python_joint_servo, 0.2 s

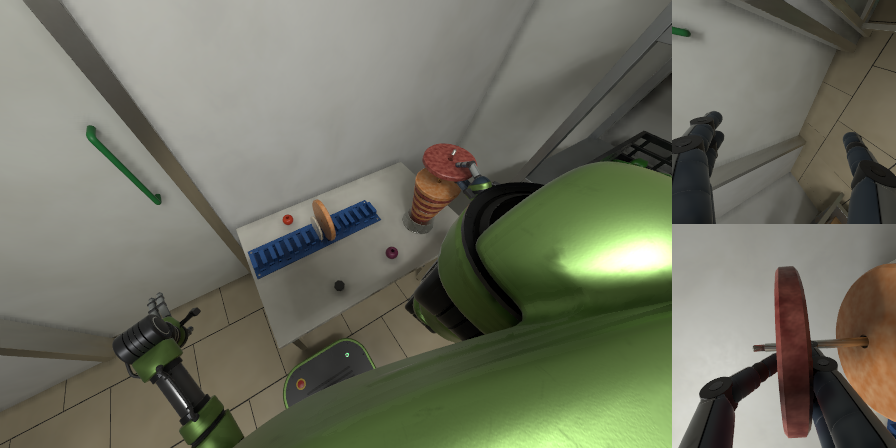R joints 74 11 86 131 -67 78, 423 -697 387, 99 -17 1, 0 -2 -100, 15, tips 0 -8 140, 12 24 158, -12 23 158. L joints 16 -13 124 0 -100 0, 478 334 182, 74 22 -64, -61 -17 -77, 126, tips 0 75 145, 12 -74 147, -12 -74 147. Torso joints 648. Base. Head -29 56. Camera 95 -36 922, 49 -27 -83, -48 -88 0
right.servo_j([1.300, 0.199, 1.502, 2.284, -1.168, 1.363])
right.gripper.move(0.015)
right.move_thumb(0.000, -0.008, 0.140)
right.move_index(0.012, 0.024, 0.158)
right.move_middle(-0.012, 0.023, 0.158)
left.servo_j([0.280, -0.231, 2.156, -0.002, -1.740, 0.002])
left.gripper.move(0.126)
left.move_thumb(0.000, 0.075, 0.145)
left.move_index(0.012, -0.074, 0.147)
left.move_middle(-0.012, -0.074, 0.147)
torso.move(0.648)
base.move(0.000, 0.000, 0.000)
head.move(-0.499, 0.971)

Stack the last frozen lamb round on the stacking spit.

right.servo_j([1.298, 0.205, 1.362, 2.326, -1.258, 1.254])
right.gripper.move(0.000)
right.move_thumb(0.000, 0.009, 0.129)
right.move_index(0.012, 0.008, 0.156)
right.move_middle(-0.012, 0.011, 0.156)
left.servo_j([0.281, -0.232, 2.156, -0.001, -1.739, 0.001])
